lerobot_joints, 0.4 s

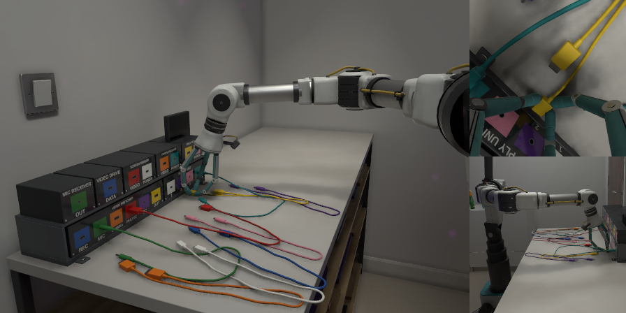R joints 98 59 -94 75 -93 67 90, 718 -387 10, 34 2 -94, -28 96 -8, 14, tips 0 -17 199, 8 6 195, -9 9 198. Torso joints 244. Base. Camera 199 549 393, 37 -89 -25, -93 -38 -1
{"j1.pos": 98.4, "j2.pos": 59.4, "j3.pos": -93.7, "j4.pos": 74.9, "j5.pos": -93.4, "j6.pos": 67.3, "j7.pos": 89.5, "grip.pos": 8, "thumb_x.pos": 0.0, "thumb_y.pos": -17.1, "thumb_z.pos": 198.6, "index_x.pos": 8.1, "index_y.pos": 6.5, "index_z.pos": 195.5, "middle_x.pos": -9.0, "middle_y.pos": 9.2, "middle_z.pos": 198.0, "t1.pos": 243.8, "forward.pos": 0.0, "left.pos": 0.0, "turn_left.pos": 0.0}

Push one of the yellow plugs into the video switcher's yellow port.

{"j1.pos": 98.8, "j2.pos": 60.7, "j3.pos": -93.7, "j4.pos": 76.9, "j5.pos": -93.8, "j6.pos": 67.7, "j7.pos": 90.4, "grip.pos": 0, "thumb_x.pos": 0.0, "thumb_y.pos": -2.1, "thumb_z.pos": 194.4, "index_x.pos": -1.0, "index_y.pos": -2.6, "index_z.pos": 193.4, "middle_x.pos": -0.1, "middle_y.pos": -5.3, "middle_z.pos": 192.9, "t1.pos": 243.5, "forward.pos": 0.1, "left.pos": 0.0, "turn_left.pos": 0.0}
